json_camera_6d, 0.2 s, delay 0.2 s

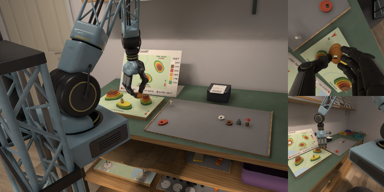R -41 -30 1307, 10 91 41, -90 26 -36, 25, tips 0 -24 176, 30 22 178, 0 24 177, -30 16 178. Base. Camera 661, -9 -90 -42
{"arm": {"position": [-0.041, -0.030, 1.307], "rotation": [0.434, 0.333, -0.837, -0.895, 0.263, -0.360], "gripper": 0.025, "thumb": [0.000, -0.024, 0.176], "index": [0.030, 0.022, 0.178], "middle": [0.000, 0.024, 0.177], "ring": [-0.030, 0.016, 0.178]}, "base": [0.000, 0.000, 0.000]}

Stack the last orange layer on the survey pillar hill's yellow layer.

{"arm": {"position": [-0.123, -0.033, 1.367], "rotation": [0.763, 0.201, -0.614, -0.638, 0.380, -0.670], "gripper": 0.010, "thumb": [0.000, -0.016, 0.174], "index": [0.030, 0.018, 0.177], "middle": [0.000, 0.023, 0.177], "ring": [-0.030, 0.012, 0.177]}, "base": [0.000, 0.000, 0.000]}
